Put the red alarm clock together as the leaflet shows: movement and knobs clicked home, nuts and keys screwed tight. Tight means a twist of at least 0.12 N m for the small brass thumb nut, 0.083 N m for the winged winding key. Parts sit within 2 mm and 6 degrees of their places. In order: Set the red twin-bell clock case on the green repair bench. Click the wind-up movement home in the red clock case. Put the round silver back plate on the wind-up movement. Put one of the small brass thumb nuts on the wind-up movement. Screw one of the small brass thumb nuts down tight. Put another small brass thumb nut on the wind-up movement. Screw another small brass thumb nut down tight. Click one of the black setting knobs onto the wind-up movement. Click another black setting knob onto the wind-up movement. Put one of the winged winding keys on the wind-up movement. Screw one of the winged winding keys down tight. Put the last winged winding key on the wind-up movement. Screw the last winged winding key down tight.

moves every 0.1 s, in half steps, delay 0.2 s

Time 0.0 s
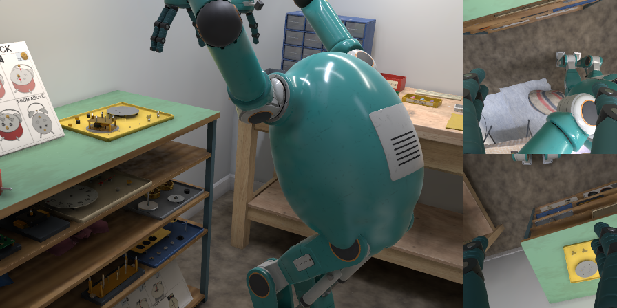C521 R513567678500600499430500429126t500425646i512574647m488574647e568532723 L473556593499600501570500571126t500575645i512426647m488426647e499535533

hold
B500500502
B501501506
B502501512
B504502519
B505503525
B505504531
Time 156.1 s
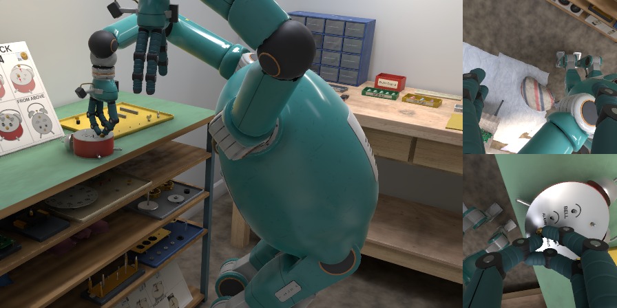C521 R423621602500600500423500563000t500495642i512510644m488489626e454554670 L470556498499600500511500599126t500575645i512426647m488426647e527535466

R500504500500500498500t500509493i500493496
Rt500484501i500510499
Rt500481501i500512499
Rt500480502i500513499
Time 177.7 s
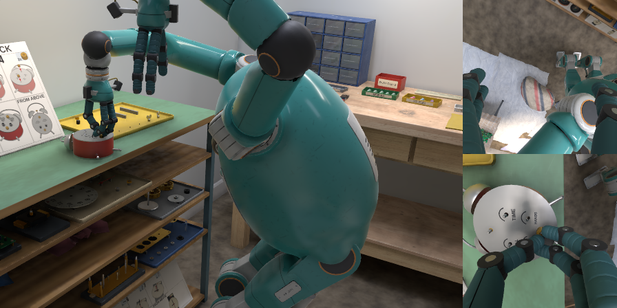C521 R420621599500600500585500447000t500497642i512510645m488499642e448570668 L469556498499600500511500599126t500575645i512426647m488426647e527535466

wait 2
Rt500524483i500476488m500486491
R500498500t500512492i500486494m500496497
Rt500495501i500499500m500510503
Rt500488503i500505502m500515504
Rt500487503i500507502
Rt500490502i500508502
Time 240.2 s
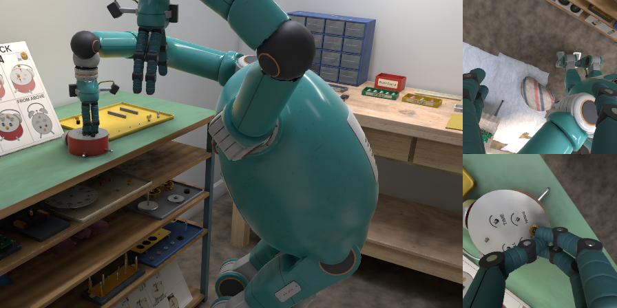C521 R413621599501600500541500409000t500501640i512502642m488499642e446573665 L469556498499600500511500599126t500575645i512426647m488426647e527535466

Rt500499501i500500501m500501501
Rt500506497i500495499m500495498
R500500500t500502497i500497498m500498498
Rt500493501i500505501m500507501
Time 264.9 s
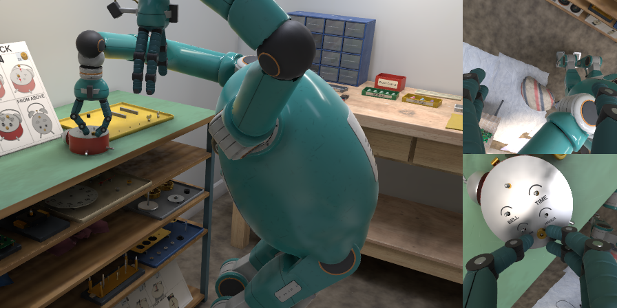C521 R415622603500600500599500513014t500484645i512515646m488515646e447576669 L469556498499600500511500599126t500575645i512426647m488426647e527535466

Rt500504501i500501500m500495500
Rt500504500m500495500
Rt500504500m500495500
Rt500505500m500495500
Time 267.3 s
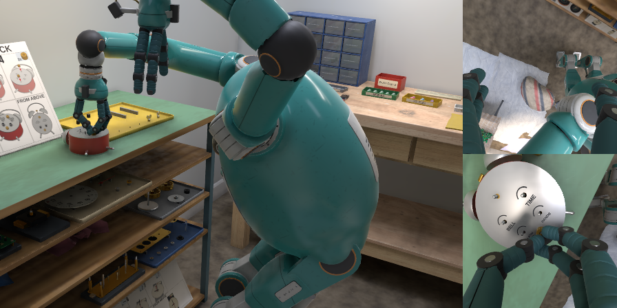C521 R414622603499600500598501480000t500497642i512510644m488499643e447575669 L470556498499600500511500599126t500575645i512426647m488426647e527535466

hold
R499528506500522498500
R497528506500540498500
R497528506500532498500
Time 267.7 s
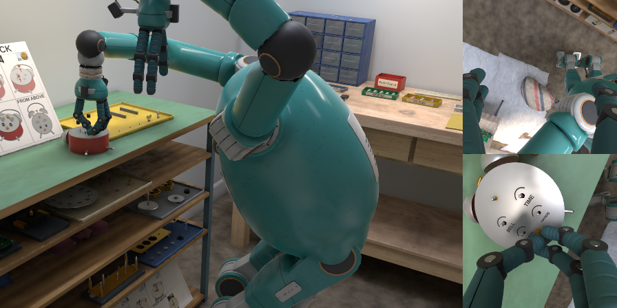C521 R414622603499600500596501473000t500497642i512510644m488499643e447575669 L470556498499600500511500599126t500575645i512426647m488426647e527535466

R499528506
hold
hold
R499528508500522498500
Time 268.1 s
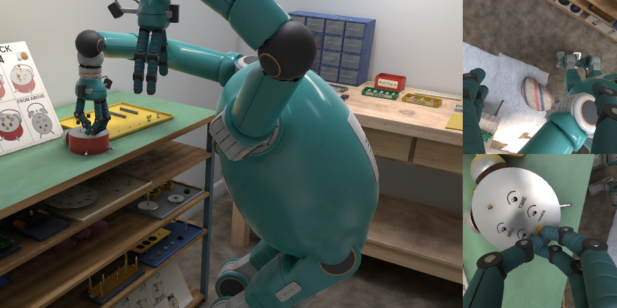C521 R414622603499600500592501461000t500497642i512510644m488499643e447575669 L470556498499600500511500599126t500575645i512426647m488426647e527535466

R499528508500540498500
R499528508500532498500
hold
hold
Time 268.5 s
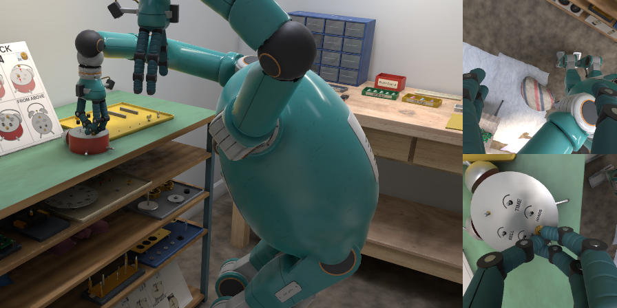C521 R414622603499600499583501445000t500497642i512509644m488499643e447576669 L470556498499600500511500599126t500575645i512426647m488426647e527535466

R501528510502522498500
R499528510502540498500e503504508
R501528510502532498500
Rt500526482i500478490
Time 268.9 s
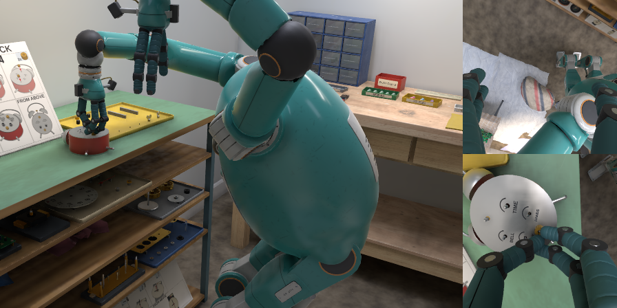C521 R413622603499600500574501433000t500497642i512508643m488499643e447575669 L470556498499600500511500599126t500575645i512426647m488426647e527535466

hold
hold
R501528510501506496500
R501528510501508496500
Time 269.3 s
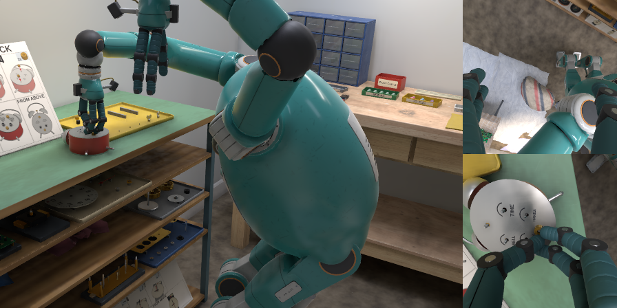C521 R413622603498600500571501429000t500497642i512508643m488499643e447574669 L470556498499600500511500599126t500575645i512426647m488426647e527535466

R503528510502506498500
hold
hold
R501520504502498498500
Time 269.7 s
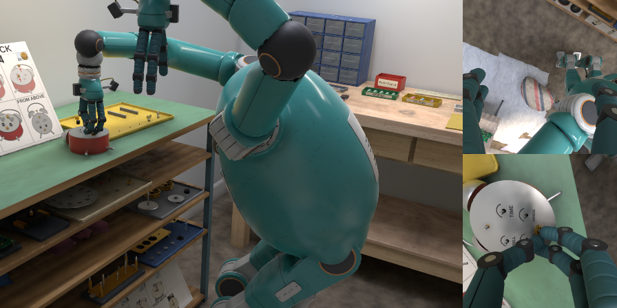C521 R413622603499600499568500427000t500497642i512508643m488499643e447575669 L470556498499600500511500599126t500575645i512426647m488426647e527535466

R500510502502494498500
R500504500
R500500502
R500498502
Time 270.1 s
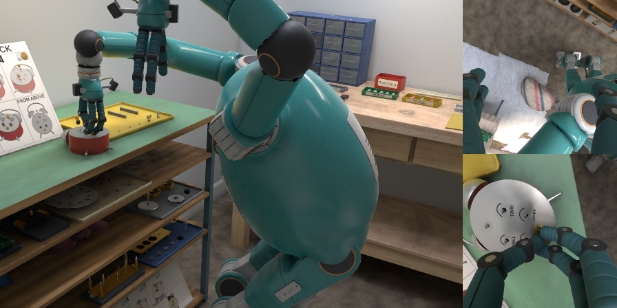C521 R413622603500600500570500429000t500497642i512508643m488499643e447574668 L469556498499600500511500599126t500575645i512426647m488426647e527535466

R500500502500500500500
Rt500517488i500485493m500486492
R498500500t500520486i500483491m500484490
Rt500520485
Rt500519485
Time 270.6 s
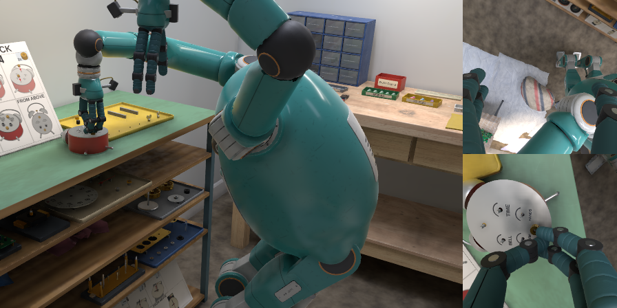C521 R413621603500600500570500429000t500502640i512504643m488498642e447574668 L470556498499600500511500599126t500575645i512426647m488426647e527535466

R500500500t500511492i500489495m500491495
Rt500495501i500502500m500506501
Rt500483505i500510503m500516504
Rt500483505i500512504m500517505
Rt500484504i500510503m500516504
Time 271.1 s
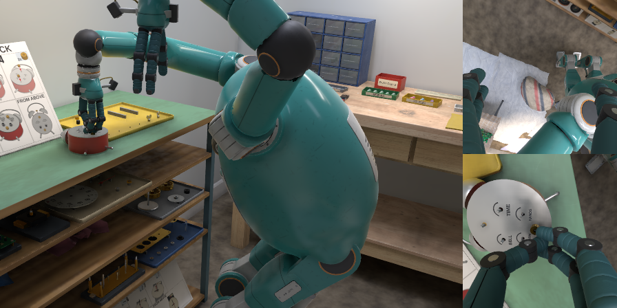C521 R413621603500600500570500429000t500499640i512506644m488500643e447574668 L469556498499600500511500599126t500575645i512426647m488426647e527535466

Rt500491502
hold
R500500500t500499501m500501500
R500498500t500500501m500499500
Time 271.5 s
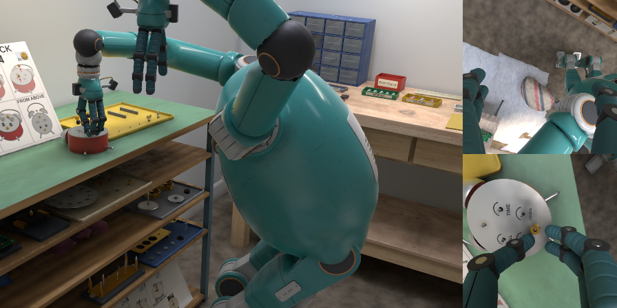C521 R413621603500600500570500429015t500484645i512515647m488516647e447574668 L469556498499600500511500599126t500575645i512426647m488426647e527535466

Ri500499500m500499500
R500496500
R500494500
R500492500
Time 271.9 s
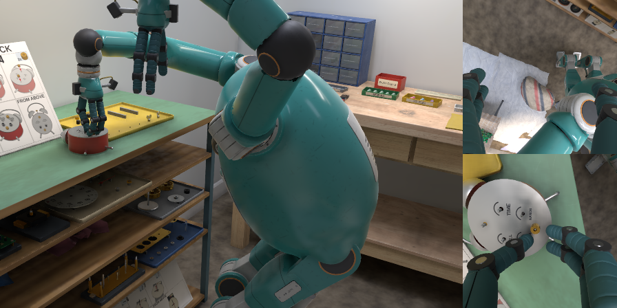C521 R413621603500600500570500429014t500484646i512515647m488515647e447574668 L469556498499600500511500599126t500575645i512426647m488426647e527535466

R500492500
R500494500
hold
hold
